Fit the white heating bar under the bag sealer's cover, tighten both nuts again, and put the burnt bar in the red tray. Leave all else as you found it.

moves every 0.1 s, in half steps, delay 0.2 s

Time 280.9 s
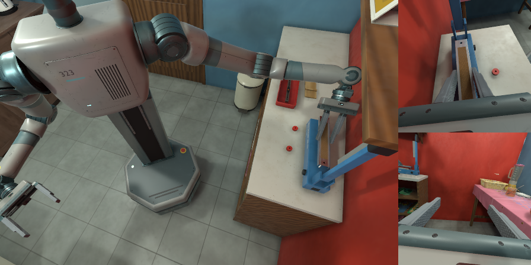C558 R339686281586507450449500414128e304666395 L622681349477573436406500534039e558637421

L498520500
L498524500
L498518500
L498512502
L498512502
L498512500
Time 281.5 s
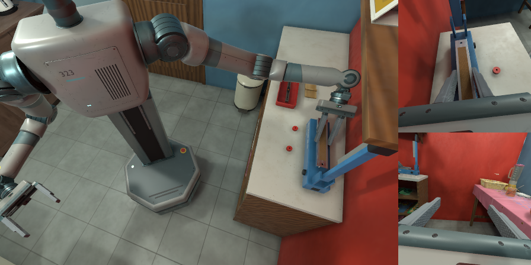C558 R339686281586507450449500414128e304666395 L622685349476573435406500534039e557638420

L498512500
hold
L498502502
hold
hold
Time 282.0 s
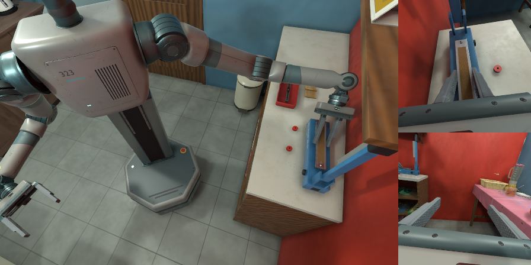C558 R339686281586507450449500414128e304666395 L621688349477573435406500534039e557639420

L498496500
hold
hold
hold
L498498500500500500517
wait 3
L498492502
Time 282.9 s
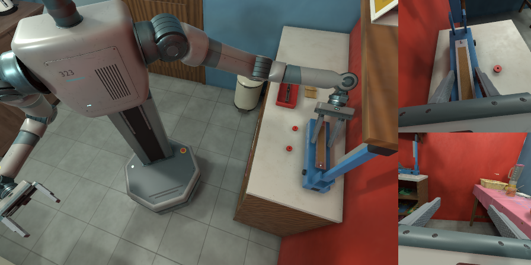C558 R339686281586507450449500414128e304666395 L621688349477573435406500534055e557639420

L498478500
L493458505500496500500
L482436520498488500500
L463426544496476500500
L440432572494462501500
L430454595494448501500
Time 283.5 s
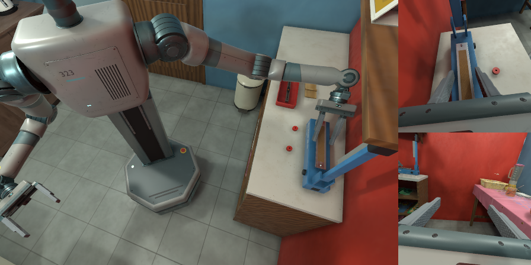C558 R339686281586507450449500414128e304666396 L621683350478573435405500531056e556639423

L430484609492436501500
L444520611490428501500
L465562603490422499500
L483588589490426499500
L493590570492436499500
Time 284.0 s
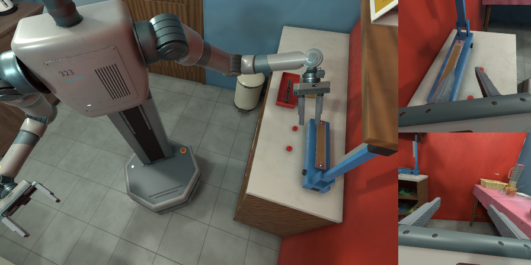C558 R339686282586507449449500414128e304666396 L608675369506569428400501492056e528654445

L497572550494452499500
L499542528498472500500
hold
hold
hold
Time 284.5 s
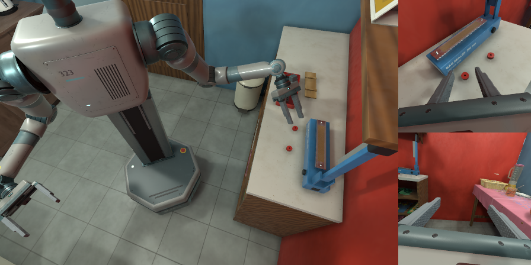C558 R339686282586507450449500414128e304666396 L606691384538565434413499450056e501669445

hold
hold
hold
L500500500
hold
L502500498
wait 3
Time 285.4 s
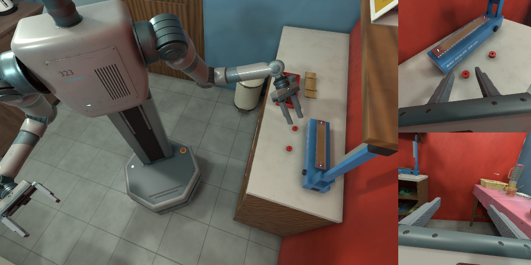C558 R339686282586507450449500414128e304666395 L606692385538566435414500449056e500670445

L508524485
L515550471
L515562467
L512554477
L505532488
L500514496
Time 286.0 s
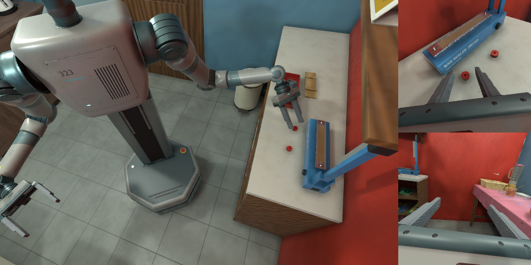C558 R339686282586507450449500414128e304666396 L608697382538566435414500449056e501671441

hold
hold
hold
L500500500500500500460
L500500500500500500460
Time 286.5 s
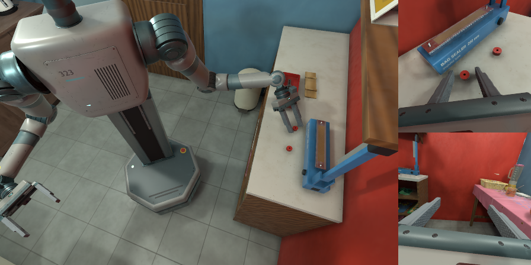C558 R339686282586507450449500414128e304666395 L609703379538566435414500449056e501673439

L500498500500500500460
L500498500500500500490
L500494500500500500490
L500478500500500500490
L500454500
L508418501500496498500
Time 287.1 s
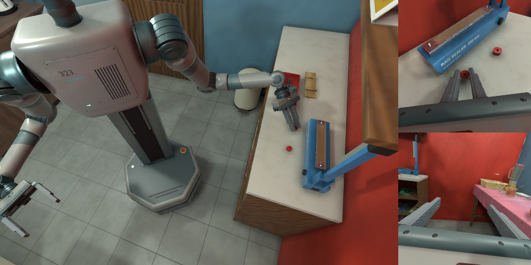C558 R339686282586507450449500414128e304666395 L609703379538566435414500449024e501672439

L522394504500492498500
L553398510500484500500
L579420514500476500500
L587452515498474500500
L575476514500476500500
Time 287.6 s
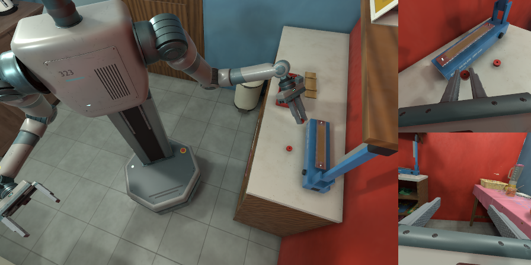C558 R339686282586507450449500414128e304666396 L613686380542566437416500445024e507669442

L547490511
L521496506500492498500
hold
L498498500
hold
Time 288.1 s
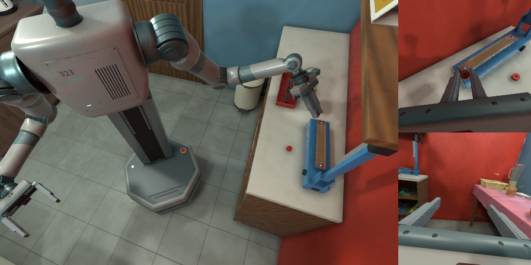C558 R339686282586507450449500414128e304666395 L627680383550566443425500434024e516666438

L500498496
L516502480
L530504461502500502500
L535506457
L526508464
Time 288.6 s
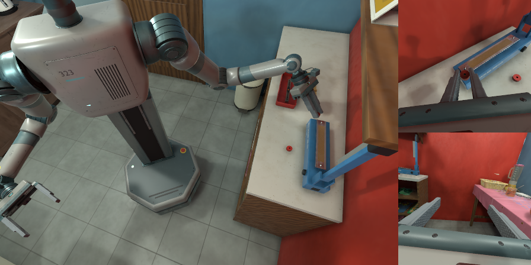C558 R339686282586507450449500414128e304666395 L627680382551565443426500433024e516667437

L514510481
L505510492
hold
L498504500
L500502498
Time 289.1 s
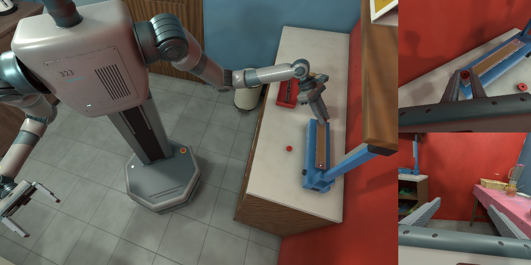C558 R339686281586507450449500414128e304666395 L633682376550566444426500433024e522666433

hold
L500502498
L498502500
L498502500
hold
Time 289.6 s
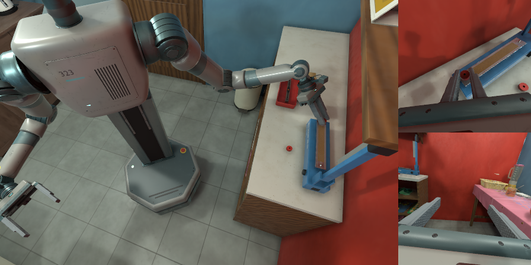C558 R339686282586507450449500414128e304666395 L633683376550566444426500433024e522666432

hold
L498498498500500500510
L498498498500500500506
hold
hold
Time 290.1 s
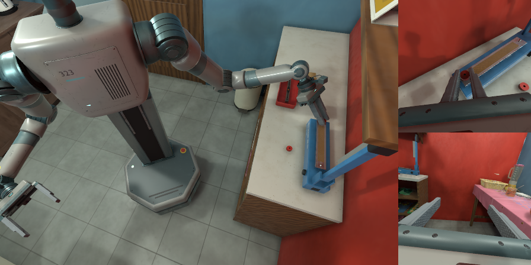C558 R339686282586507450449500414128e304666395 L633684376550566444426500433023e521667432

L500498500498498498500
L500498500489488489500
L500500500478476478500
L500500500468464464500
L500498502464456456500
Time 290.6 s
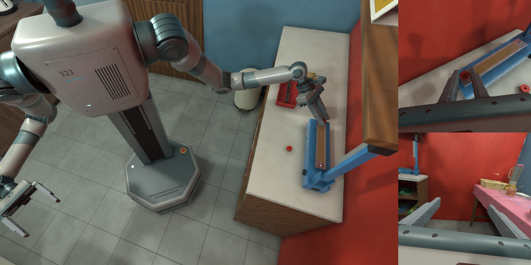C558 R339686282586507450449500414128e304666396 L633684375552564444427500432029e520668432

L500498502465452450500
L500496504469452447500
L497498506475458451500
L495498506482466462500
L492500495488478477500
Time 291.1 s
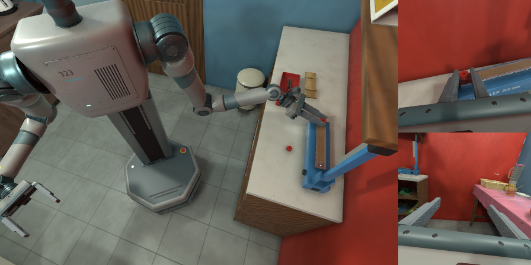C558 R339686281586507450449500414128e304666396 L633683376584529453451500413030e495684411

L496498481
L525500472
L558500466
L587500459e588484489
L593500459e593478494
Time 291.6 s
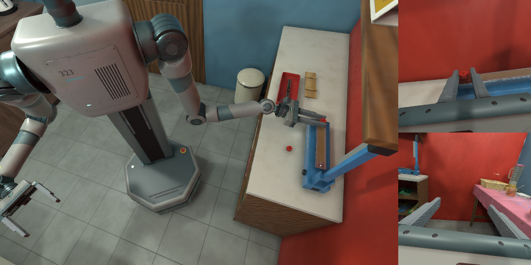C558 R339686282586507450450500414128e304666395 L635683375594509468468500405031e486687400

L572498483e575480514
L539498512
L485498533
L434498539
L399498546
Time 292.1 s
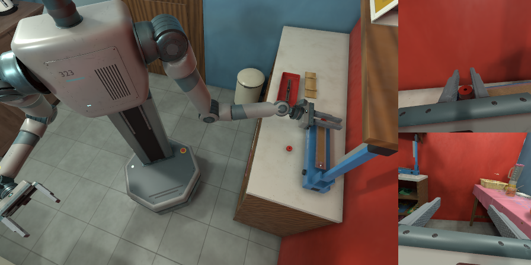C558 R339686281586507449449500414128e304666396 L649684372594509466466500406030e502684400

L393498543
L418496516
L455498487
L516498465
L567500459
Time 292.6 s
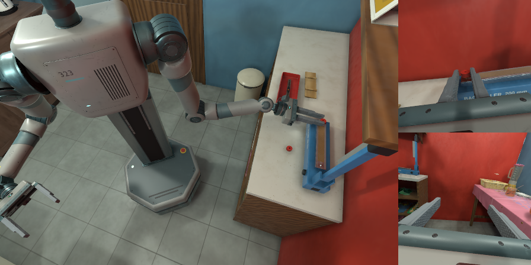C558 R339686281586507450449500414128e304666396 L631683378594509466466500406029e485687404

L601500454e601482480
L607500455e606476491
L582498482
L545498513
L484498535
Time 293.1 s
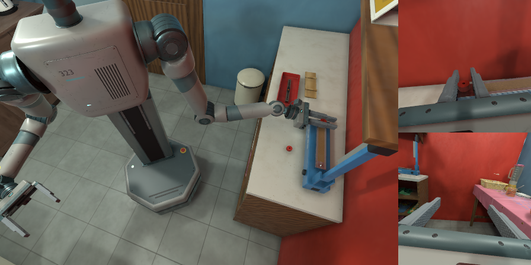C558 R339686282586507450450500414128e304666395 L644683372594509467467500406031e496685398

L432498539
L399498546
L393498543
L418498516
L455498487
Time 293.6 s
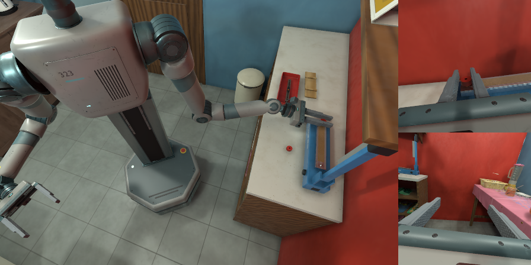C558 R339686281586507449449500414128e304666396 L638684376594510466466499406030e493686402

L516498465
L568498461
L603500456e600482482
L607500459e607476493
L580500482e581480510
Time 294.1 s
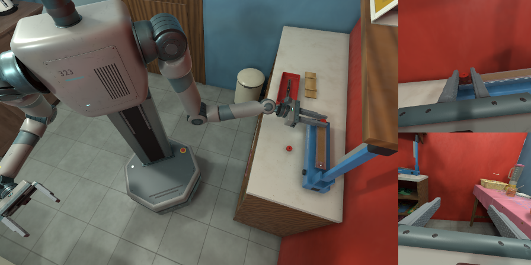C558 R339686282586507450450500414128e304666395 L637683375594509467467500406031e487687399

L543498509e544486525
L487498527
L442496532
L414496537
L407498539
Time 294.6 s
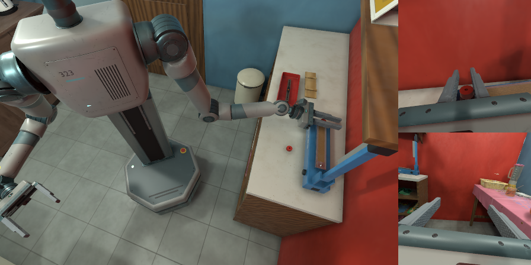C558 R339686281586507449449500414128e304666396 L648684372594509466466500406030e502684401

L435498529
L466500519
hold
hold
hold
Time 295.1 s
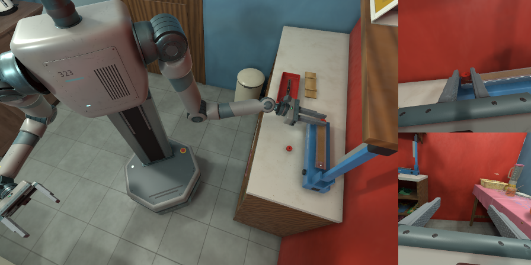C558 R339686281586507449449500414128e304666395 L634683377594509466466500406030e487687404

L495498493
L496498479
L523498470
L558500468
L584500463
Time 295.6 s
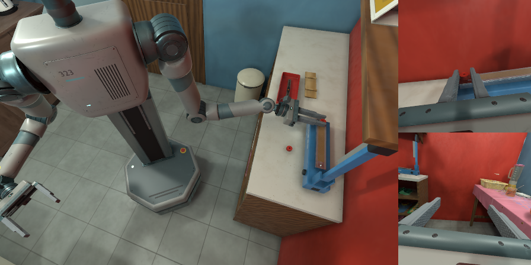C558 R339686281586507450450500414128e304666395 L634683376594509466466500406030e486687403

L592500465
L572500485e571480511
L541500508e541486530
L491500525e493500531
L449498531e449512523
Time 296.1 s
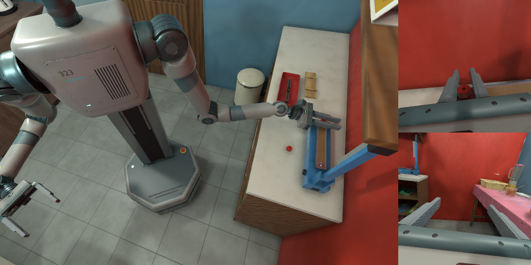C558 R339686281586507450449500414128e304666395 L649684371594509466466500406029e500684398

L420496534e423518520
L416496533500498500500e419518510
L440496520503488506500e438516435
L467498507505476515500e467508354
L488500499505464525500e493492298
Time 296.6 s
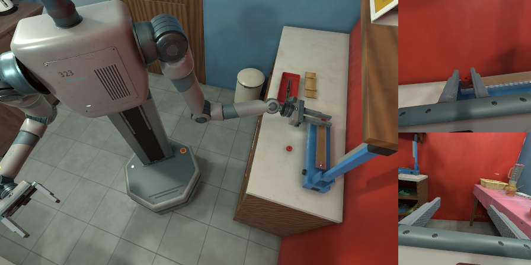C558 R339686281586507449449500414128e304666396 L639683375594510466466500406030e492686402

L498504500505458531500e515470278
L500504504505452533500
L499502508502450534500
L495502508500452534500
L495500506499458530500e560384313
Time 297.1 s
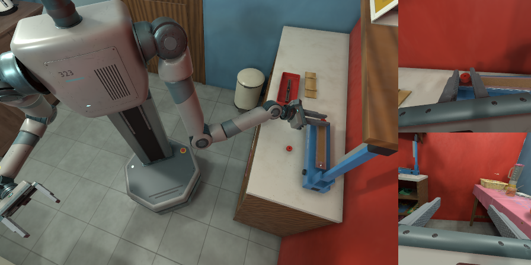C558 R339686281586507450449500414128e304666395 L636684377596528494494500400029e490683364

L494502503498468524500
Le533430415
hold
hold
hold
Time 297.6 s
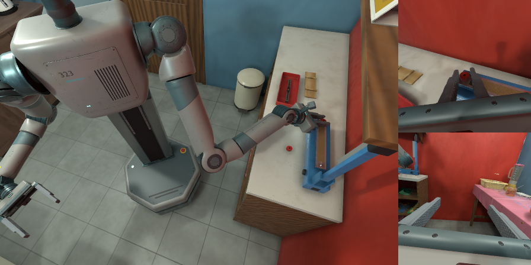C558 R339686281586507450449500414128e304666396 L635684378588545516518500402029e500663329

hold
hold
hold
L502498504
hold
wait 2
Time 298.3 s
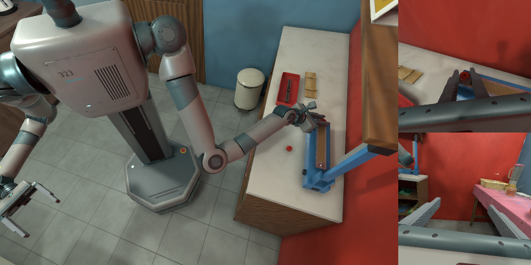C558 R339686281586507450449500414128e304666396 L635684378588545517519500402029e501662327

L500500502500500500470
hold
hold
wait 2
L502500502500516500500
L504500500500536500500
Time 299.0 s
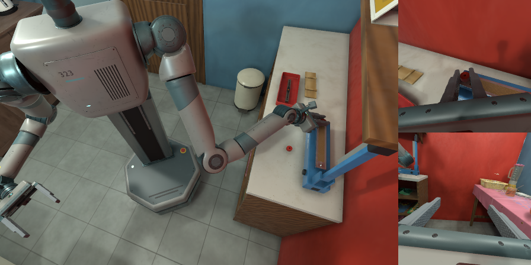C558 R339686281586507450449500414128e304666396 L635684378588545517519500402024e501662327

L504500498500552500500
L502500498500556500500e505580649
L502500496500556500500
L500500496502556500500
L498500496502556500500
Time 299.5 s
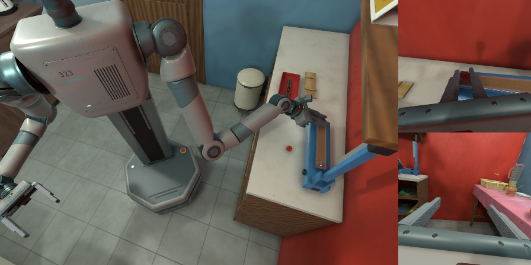C558 R339686281586507450449500414128e304666396 L635684377589545491490499401025e501674346

L496498496502556500500
L496500498502556500500
L496500498502554500500e539502623
L496500500502538500500
hold
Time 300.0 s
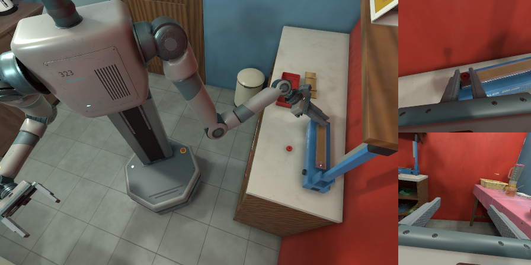C558 R339686281586507450449500414128e304666395 L635684376577545455450499414024e507681376

hold
hold
hold
L498500502500522500500
L496500500500538500500
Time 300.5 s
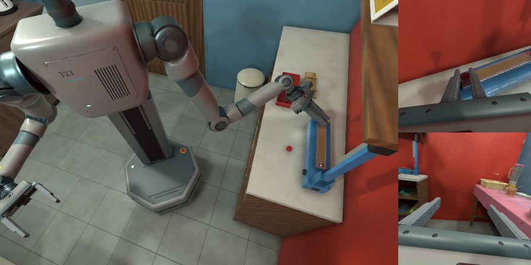C558 R339686281586507450449500414128e304666395 L635684375572545447440500420023e511681386

L496498502500536500500
L498498504502522500500
L498498504
hold
hold
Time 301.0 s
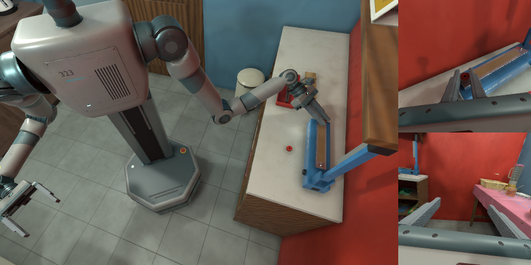C558 R339686281586507450449500414128e304666396 L635684375562545435428499431023e516679394

L500498502500500500500
hold
hold
hold
L500498502500500500521
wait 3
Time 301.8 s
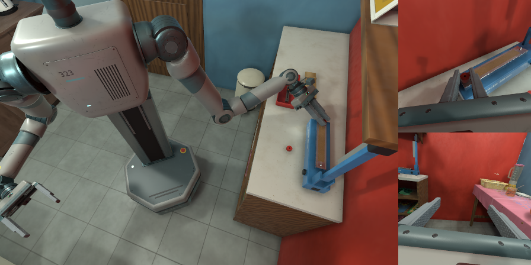C558 R339686281586507450449500414128e304666395 L635684375562545435428500431041e516679394

L498498500
L493488505500504500500
L487478513
L465466512502504500500
L437462504506502505500
L408474476509498509500
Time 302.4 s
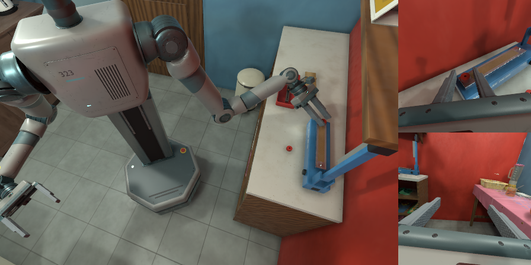C558 R339686281586507450449500414128e304666396 L634682376560545434427500432044e516678396

L388496452513492511500
L378516433515488514500
L375524427514488516500
L377528425514488516500
L381534429514488516500
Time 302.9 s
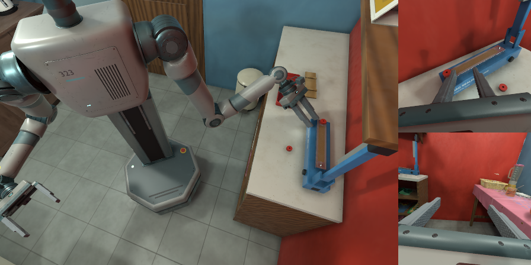C558 R339686281586507449449500414128e304666396 L615679370560554440429501429044e503684391

L407546444511490513500
L441558466
L473552485
L492530497500500502500
hold
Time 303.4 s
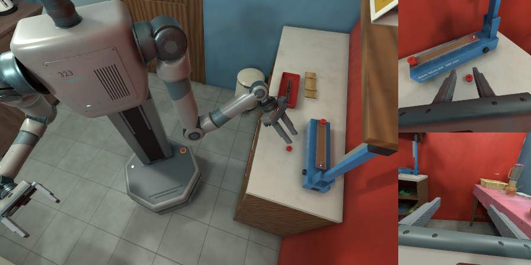C558 R339686281586507450449500414128e304666396 L593686357559564451435501424044e481687378

hold
hold
L513526489
L526552481
L527564477
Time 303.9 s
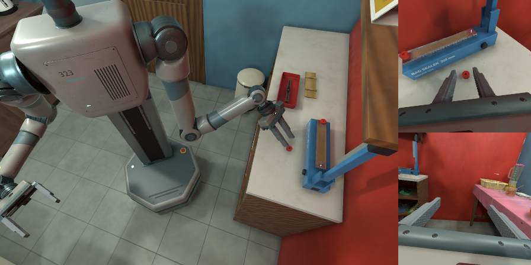C558 R339686281586507450449500414128e304666396 L591692356558565451436500424044e478687377

L520554484
L509532493
hold
hold
hold
